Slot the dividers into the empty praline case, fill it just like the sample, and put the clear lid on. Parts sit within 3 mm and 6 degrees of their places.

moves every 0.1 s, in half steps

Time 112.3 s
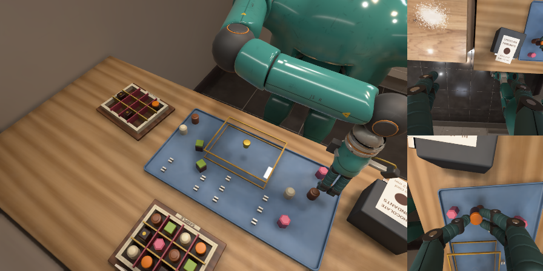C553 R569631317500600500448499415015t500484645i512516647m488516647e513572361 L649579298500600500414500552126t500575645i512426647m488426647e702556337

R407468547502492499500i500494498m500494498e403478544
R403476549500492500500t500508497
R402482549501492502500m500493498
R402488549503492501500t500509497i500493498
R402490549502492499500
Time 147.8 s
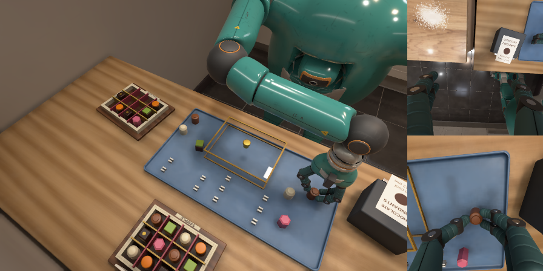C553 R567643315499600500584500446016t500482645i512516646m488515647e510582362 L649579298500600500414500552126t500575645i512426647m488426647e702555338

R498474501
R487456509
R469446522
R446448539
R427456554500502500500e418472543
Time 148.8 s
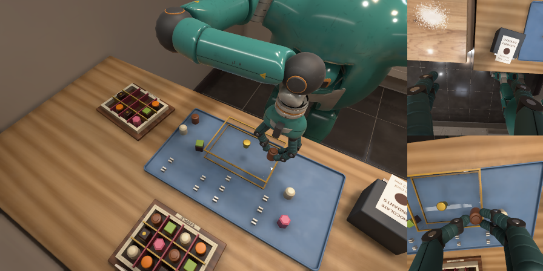C553 R537625336500600499583499444016t500482645i512516646m488515647e479572382 L649579298500600500414500552126t500575645i512426647m488426647e702555338

R411492563e431492586
R411492563502502499500
R411492563
R410496565501502502500
R410496565501502502500
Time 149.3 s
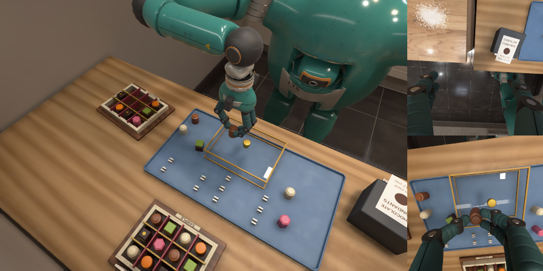C553 R513623353500600499582499443016t500482645i512516646m488515647e463571407 L649579298500600500414500552126t500575645i512426647m488426647e702555338

R412498564
R411500563500502500500
R411502563e486480612
R411500563502502499500
R410502565
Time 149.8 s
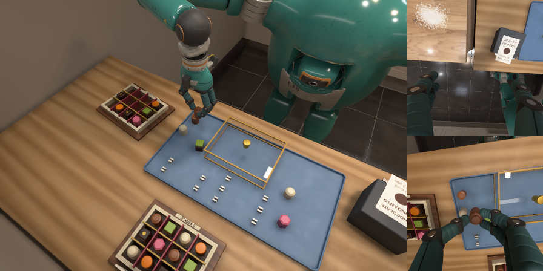C553 R490623370500600499581499442016t500482645i512516646m488515647e457567437 L649579298500600500414500552126t500575645i512426647m488426647e702555338

R410504565501502502500
R410504565
R411506563500502500500
R411508563
R412508564501502502500
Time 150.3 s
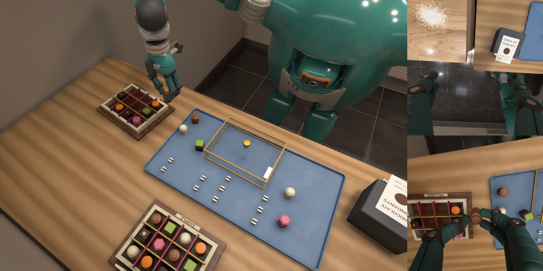C553 R468625386500600499581499441016t500482645i512516646m488515647e462562462 L649579298500600500414500552126t500575645i512426647m488426647e702555338

R412510564501502502500
R410512565
R410516565500502500500
R414518563
R423520556
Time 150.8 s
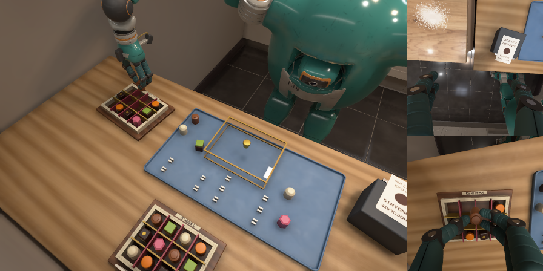C553 R442628405500600499579499439016t500482645i512516646m488515647e468557473 L649579298500600500414500552126t500575645i512426647m488426647e702555338

R435522547501502502500
R454524532
R474520519
R489512508
R496504502
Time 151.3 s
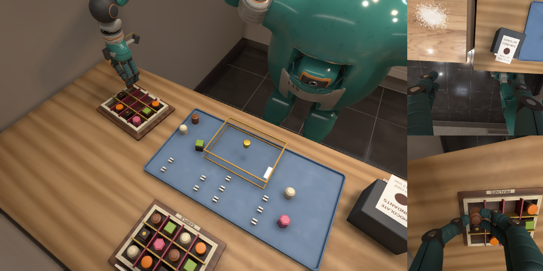C553 R431633412500600500579500439016t500482645i512516646m488515647e468556474 L649579298500600500414500552126t500575645i512426647m488426647e702555338

hold
hold
hold
R502506499m500494498
R501512497t500505498i500496498m500495498
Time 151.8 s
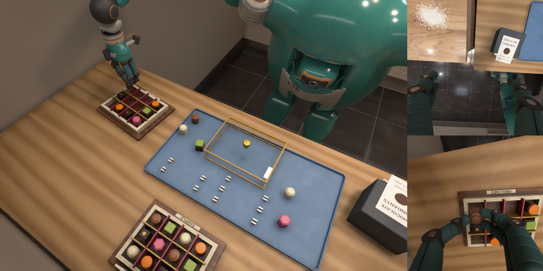C553 R431634412500600500579500439016t500482645i512516646m488515647e468557474 L649579298500600500414500552126t500575645i512426647m488426647e702555338

R501522497t500504499i500496499m500496499
R501528497i500497499
R502526499t500503499m500497499
R500518500i500498499
R500510500
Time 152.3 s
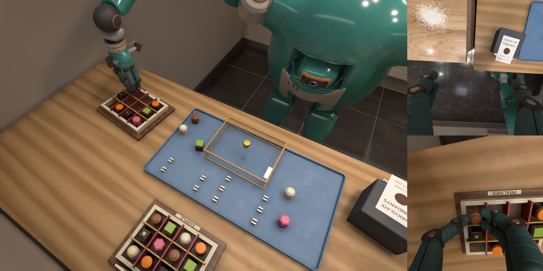C553 R431640412500600500579500439017t500482645i512516646m488515647e467558472 L649579298500600500414500552126t500575645i512426647m488426647e702555338

Rt500503499i500498500m500498499
hold
hold
Rt500501500i500499500m500499500
Rt500499500i500500499m500499500
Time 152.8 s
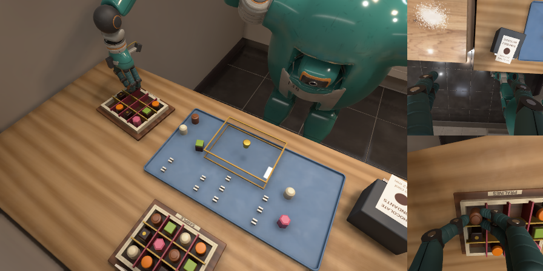C553 R431640412500600500579500439018t500481646i512516647m488516647e467558472 L649579298500600500414500552126t500575645i512426647m488426647e702555338

Rt500498500i500502499m500501500
Rt500498500i500503500m500502500
Ri500502500
hold
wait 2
R500490500t500506500i500496501m500497500
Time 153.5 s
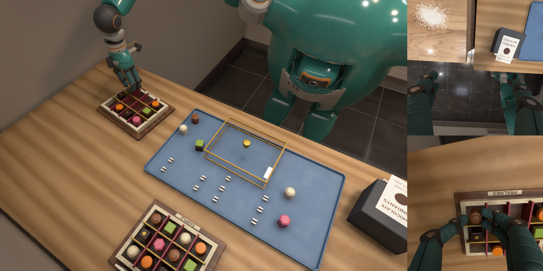C553 R431640412500600500579500439022t500479646i512519646m488517647e467558472 L649579298500600500414500552126t500575645i512426647m488426647e702555338

R500482500500506500500
R500486500500540500500t500501500i500499500m500498500
R500496500500578500500t500503499i500497499m500496499
R500500500500598500500t500501500m500499500
R500500500500600500500i500498500e499506503
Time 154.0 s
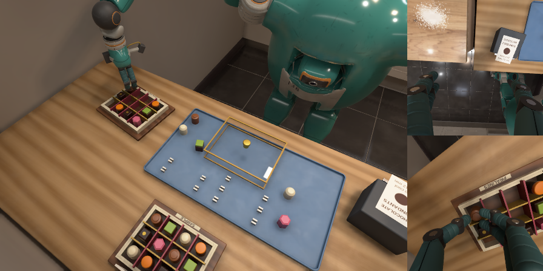C553 R431638412499600500550500414014t500484645i512515646m488514647e468557473 L649579298500600500414500552126t500575645i512426647m488426647e702555338

R500500500499600498500
R499500498499602498500
R500502500500602500500
R500502500500594500500
R501500502500562500500
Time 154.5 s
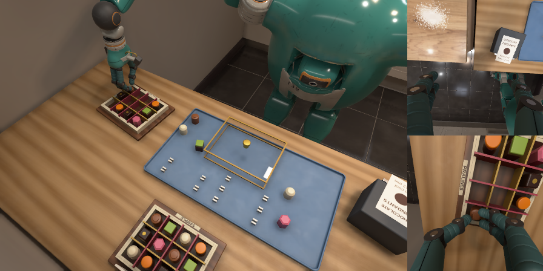C553 R431638412499600500461500408013t500485646i512514647m488514647e467558473 L649579298500600500414500552126t500575645i512426647m488426647e702555337

R500500500500530500500
R500502500500516500500
R500504500500514500500
R500504500500512500500
R500504500500508500500
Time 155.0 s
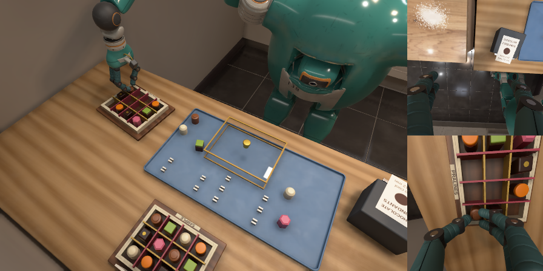C553 R431638412499600500437499422013t500485646i512514647m488514647e467558473 L649579298500600500414500552126t500575645i512426647m488426647e702555337

R500506500500504500500
R501506502
R502504504
R503502505
R505502504
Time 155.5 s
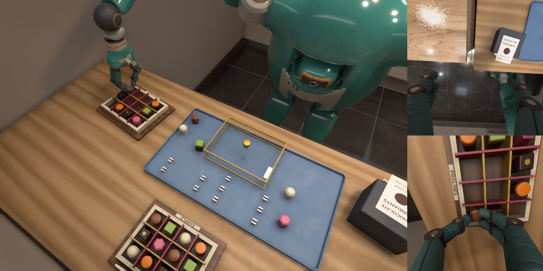C553 R432639412499600500436499423013t500485646i512514647m488514647e468558473 L649579298500600500414500552126t500575645i512426647m488426647e702555337

hold
hold
R500500500
R500494500
R500488500
hold
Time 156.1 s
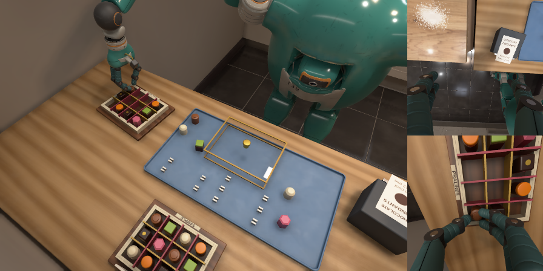C553 R432638413499600500436500423013t500485646i512514647m488514647e468557474 L649579298500600500414500552126t500575645i512426647m488426647e702555337

R499496498
hold
hold
R500494500
R504488498
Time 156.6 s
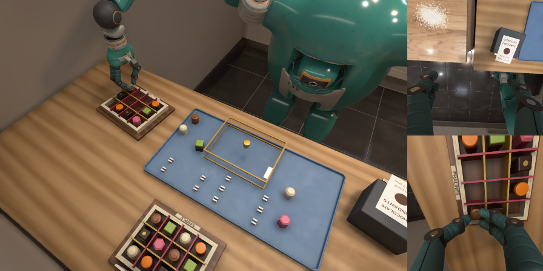C553 R432637412499600500436500423013t500485646i512514647m488514647e468557474 L649579298500600500414500552126t500575645i512426647m488426647e702555337

R516480487
R534476470500498500500
R554478450500496500500
R571486434500494500500
R581494423500494500500
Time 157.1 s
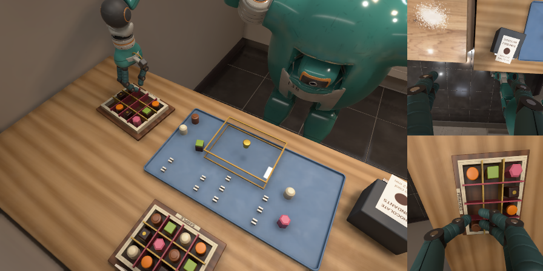C553 R443632403499600500438499422013t500485646i512514647m488514647e467558471 L649579298500600500414500552126t500575645i512426647m488426647e702555337

R583498422500494500500
R586502423502494499500
R586504423500494500500e471530434
R586510423499494498500e473530426
R582512425499494498500e478528414
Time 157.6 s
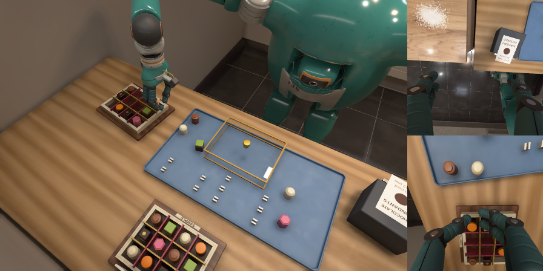C553 R466633382499600500442499418013t500485646i512514647m488514647e459566455 L649579298500600500414500552126t500575645i512426647m488426647e702555338

R574520432502494499500
R564522442500494500500
R543524463
R522520479
R509512491
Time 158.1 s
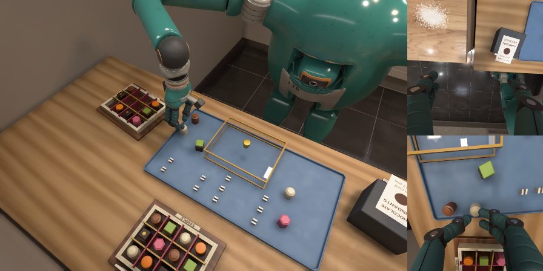C553 R479638370499600501446500416013t500485646i512514647m488514647e456573439 L649579298500600500414500552126t500575645i512426647m488426647e702555338

hold
hold
hold
R501504502t500493500i500507500m500507500
R501510502
R500518500
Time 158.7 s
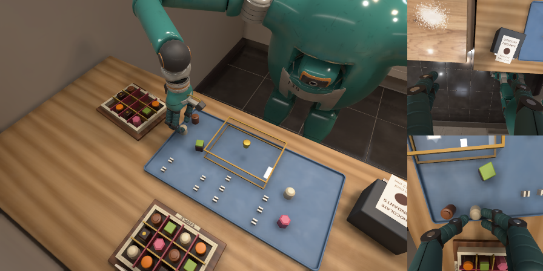C553 R480640369499600500446500416023t500479646i512519647m488519647e456573438 L649579298500600500414500552126t500575645i512426647m488426647e702555338

R500520500
R500518500
R500512500
R500506500
R500502500
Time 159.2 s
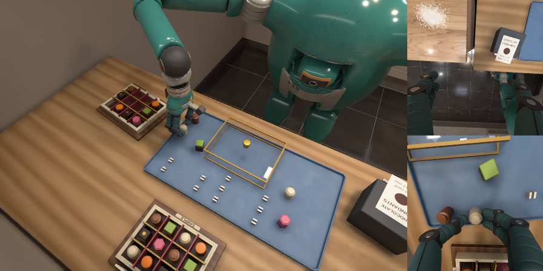C553 R480644369499600500445500416026t500478646i512521647m488521647e456575438 L649579298500600500414500552126t500575645i512426647m488426647e702555338

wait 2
Rt500506500i500495500m500494500
hold
Rt500506500i500495500m500494500
Rt500501500i500495500m500497500
Rt500503499i500498499m500497499
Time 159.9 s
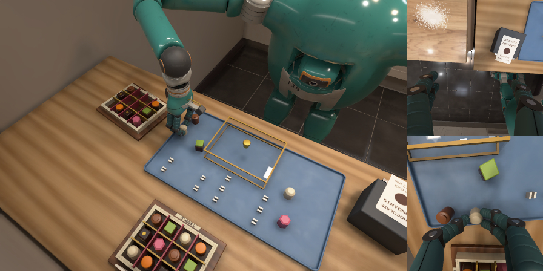C553 R480644369499600500446500416018t500482646i512517647m488517647e456575438 L649579298500600500414500552126t500575645i512426647m488426647e702555338

Rt500506497i500496498m500495498
Rt500510496i500495497m500493497
Rt500510496i500494498
R500494500
R500482500
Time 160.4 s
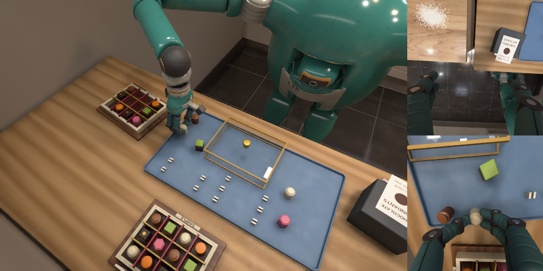C553 R480643369499600500445500416016t500484645i512516646m488516647e456575438 L649579298500600500414500552126t500575645i512426647m488426647e702555338

R492468507
R477460520i500494498m500493497
R461462537500502500500
R445466553500504500500
R434474563500506500500
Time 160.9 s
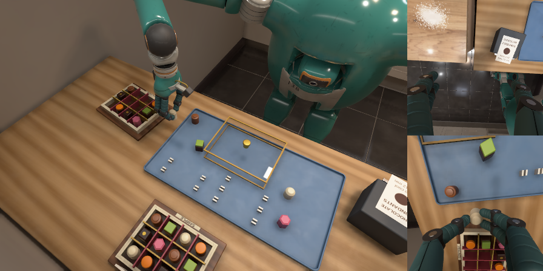C553 R472634376499600500444500417015t500484645i512516646m488516646e457569448 L649579298500600500414500552126t500575645i512426647m488426647e702555338

R431480565500506500500
R431486565500506500500
R429492566502506499500
R435500561
R446506550500504500500
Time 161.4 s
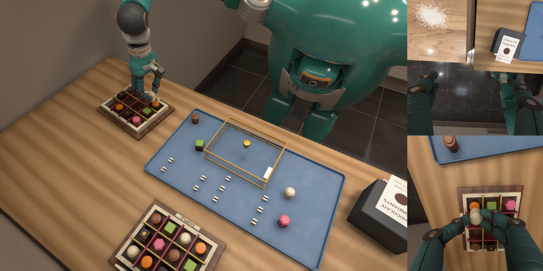C553 R454631393500600500440500420015t500484645i512516646m488516646e463561466 L649579298500600500414500552126t500575645i512426647m488426647e702555338

R461512537
R476516522501502502500
R490514510
hold
R500502500
hold
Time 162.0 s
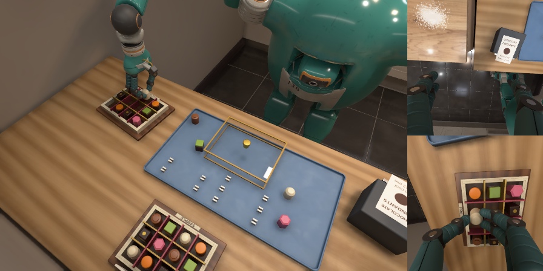C553 R448634399499600501439500421015t500484645i512516646m488516646e465559469 L649579298500600500414500552126t500575645i512426647m488426647e702555338

hold
R500506500t500506498i500495498m500495498
R500512500t500505499i500496499m500496499
R502522499t500504499
R502528499i500497499m500497499
R500524500t500504499
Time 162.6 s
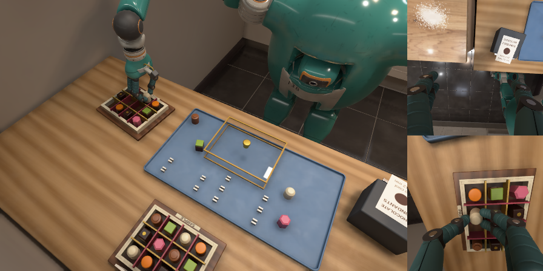C553 R448638399499600501439500421016t500483646i512516646m488516646e464560468 L649579298500600500414500552126t500575645i512426647m488426647e702555338

R500516500i500498499
Rt500503499
hold
R500500500m500497500
hold
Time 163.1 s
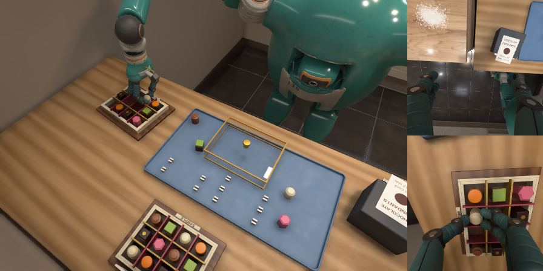C553 R448640399499600501439500421017t500483646i512516646m488516646e464561468 L649579298500600500414500552126t500575645i512426647m488426647e702555338

Rt500503499i500498500m500498500
Rt500501500i500499500m500499499
Rt500499500i500501500m500501499
Rt500498500i500502500m500502500
Rt500498500m500502500
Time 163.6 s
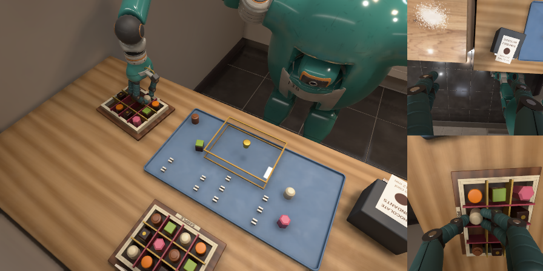C553 R448640399499600501439500421019t500482646i512517647m488517647e464561468 L649579298500600500414500552126t500575645i512426647m488426647e702555338

hold
hold
hold
R500488500
R504474498i500501500m500501500
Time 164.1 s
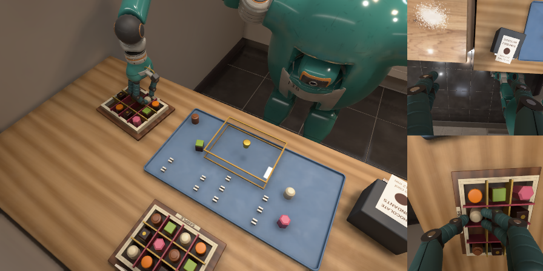C553 R448639399499600501439500421021t500480646i512518647m488518647e464560468 L649579298500600500414500552126t500575645i512426647m488426647e702555338

R520466491
R542468481500498500500
R563476470500496500500
R580486463500494500500
R587496459500494500500
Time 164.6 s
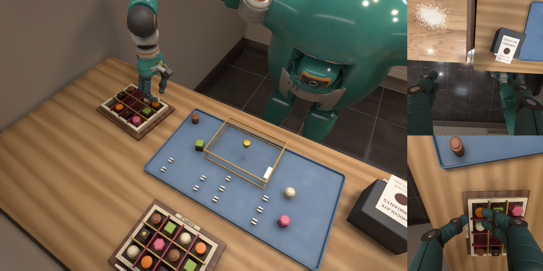C553 R459633394499600500441500420022t500480646i512519647m488519647e463561466 L649579298500600500414500552126t500575645i512426647m488426647e702555338

R589502458500494500500
R589508458e479520445
R585512460499496498500
R575516466499494498500
R561522473
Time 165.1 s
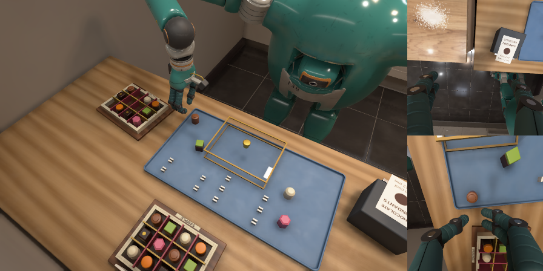C553 R482634383499600500445499417022t500480646i512519647m488519647e458567451 L649579298500600500414500552126t500575645i512426647m488426647e702555337

R537524484
R518520492
R507512496500498500500
R502504499
hold
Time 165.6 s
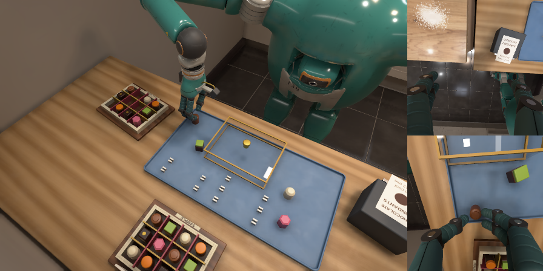C553 R489639380499600500446500416022t500480646i512519647m488519647e457570446 L649579298500600500414500552126t500575645i512426647m488426647e702555337

hold
R500504500t500498499i500502500m500502500
R500508500
R500516500
R502520499t500499500
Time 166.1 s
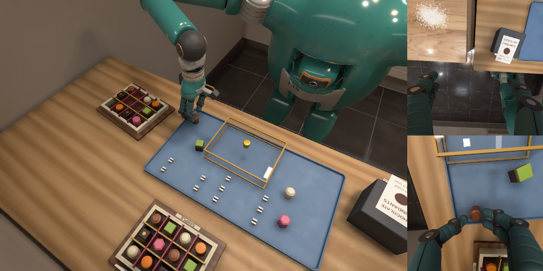C553 R489641380499600500446500416026t500478645i512521647m488521647e457571446 L649579298500600500414500552126t500575645i512426647m488426647e702555337

R502518499
R500510500
R498504501
hold
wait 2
Rt500504500i500495500m500495500
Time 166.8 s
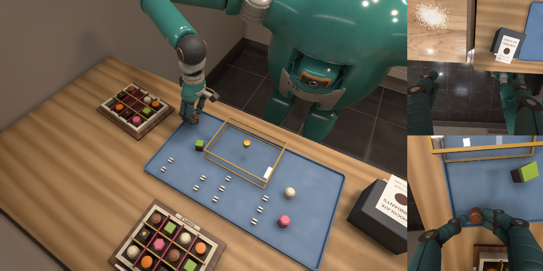C553 R489643380499600500446500416026t500478645i512521647m488521647e457572445 L649579298500600500414500552126t500575645i512426647m488426647e702555337

hold
Rt500505500i500495500m500495500
Rt500505500i500495500m500495500
Rt500499500i500500499m500494500
Rt500502499i500497499m500498499
R500502500t500506498i500495498m500496498
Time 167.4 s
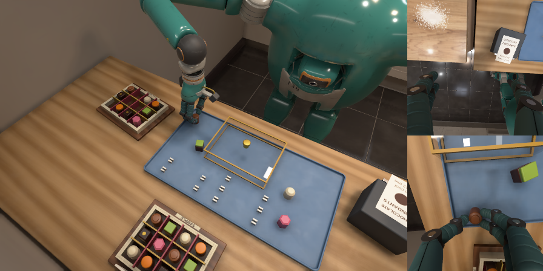C553 R489643380499600500446500416019t500480646i512517647m488515647e457572445 L649579298500600500414500552126t500575645i512426647m488426647e702555337

Rt500508497
R500494500
R500482500
R488468502t500506498i500495499m500495498
R467460507500498500500
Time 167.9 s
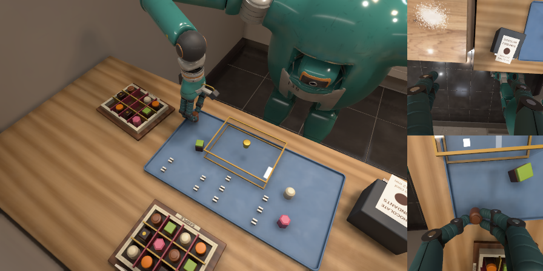C553 R488640381499600500446500416017t500482645i512516647m488515647e457570446 L649579298500600500414500552126t500575645i512426647m488426647e702555337

R441460514500494500500
R418466520500492500500
R403474523502490499500t500507498
R398480522500488500500i500495498
R398486522500488500500
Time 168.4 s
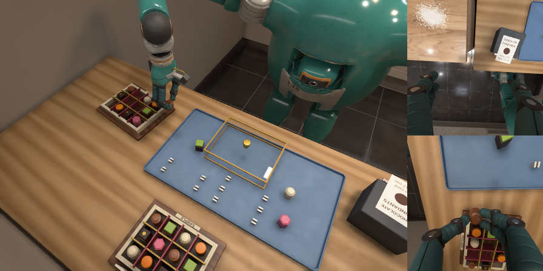C553 R467631385499600500453500412016t500482645i512516647m488515646e460564458 L649579298500600500414500552126t500575645i512426647m488426647e702555338

R399492524500490500500
R405498522501490502500
R417506518501490502500
R439512513
R464518509500496500500i500494498
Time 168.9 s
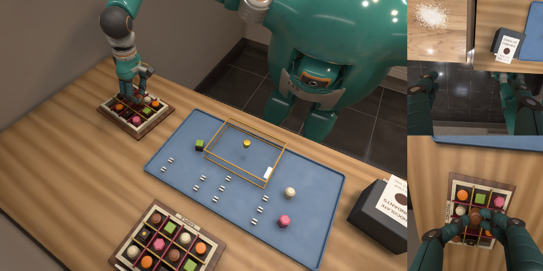C553 R444631390500600501460500408016t500482645i512516647m488515646e461564461 L649579298500600500414500552126t500575645i512426647m488426647e702555338

R482516505
Rm500494498
Rt500508497
hold
hold
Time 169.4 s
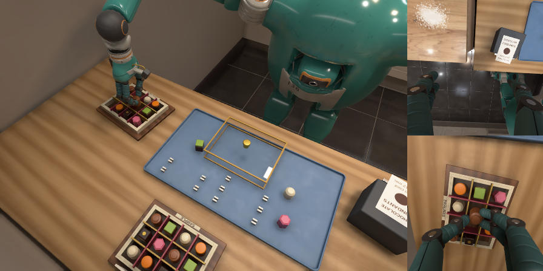C553 R441634391500600500461500408016t500483645i512516647m488515646e461564461 L649579298500600500414500552126t500575645i512426647m488426647e702555338

R500506500t500506498i500495498m500495498
R499512498499500503500m500496499
R501522497t500504499i500496499m500497499
R502526499i500497499
R500524500t500504499
